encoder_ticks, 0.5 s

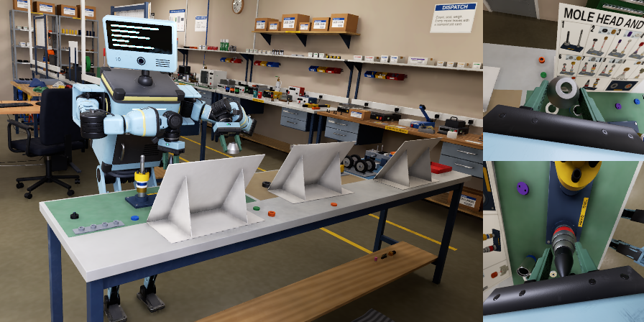R joints 109 17 -85 105 -93 94 155, 429 -18 959, 0 1 -100, -93 -38 0, 44. L joints 94 46 -58 118 -129 87 53, 571 199 1062, 67 -11 -74, -15 -99 0, 57. Torso joints 434. Base. Camera 1902 -775 1438, -77 59 -25, 59 80 9
3290,2247,1077,3237,986,3115,3808,44,3122,2571,1391,3394,582,3043,2648,57,434,0,0,2048

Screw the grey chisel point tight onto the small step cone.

3292,2244,1074,3237,985,3119,3809,36,3123,2571,1391,3395,582,3043,2649,47,434,0,0,2048
